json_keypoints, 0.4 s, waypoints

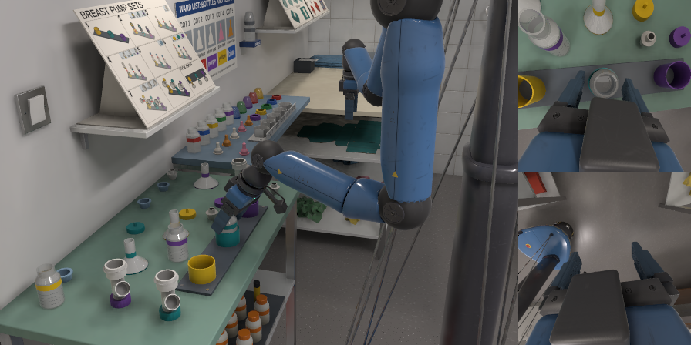R 276 -690 956, 0 0 -100, 0 -100 0, 94. L 466 79 887, 52 -14 -84, -26 -97 0, 70. Base. Camera 44 1126 1485, 28 -88 -39, -95 -30 -2
{"right": {"points": [275.8, -690.4, 1075.8, 275.7, -633.4, 955.8, 275.7, -747.4, 955.8]}, "left": {"points": [404.1, 95.6, 988.6, 454.8, 35.4, 887.4, 478.0, 122.8, 887.5]}, "base": [0.0, 0.0, 0.000]}

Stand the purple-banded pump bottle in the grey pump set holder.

{"right": {"points": [275.8, -690.5, 1075.8, 275.8, -633.4, 955.8, 275.8, -747.4, 955.8]}, "left": {"points": [415.3, 100.9, 1037.4, 462.6, 42.0, 933.7, 485.4, 129.5, 933.9]}, "base": [-0.1, 0.1, 0.000]}
